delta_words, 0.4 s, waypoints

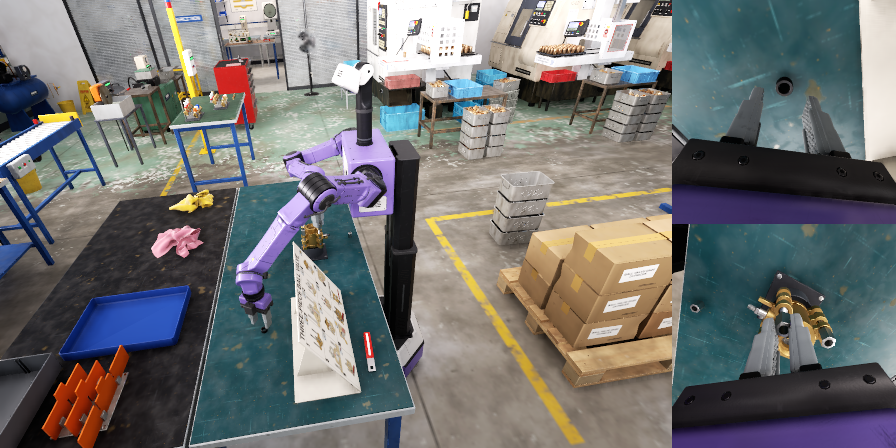R -120 802 1219, 0 100 0, -71 0 -71, 16. L -308 927 820, 0 100 0, 93 0 -37, 44. Base. Camera 982, -3 55 83, 100 6 0

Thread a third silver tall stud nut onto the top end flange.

R left 1 down 7 tipaway 0 close 16 L right 0 tipaway 0 B500500500
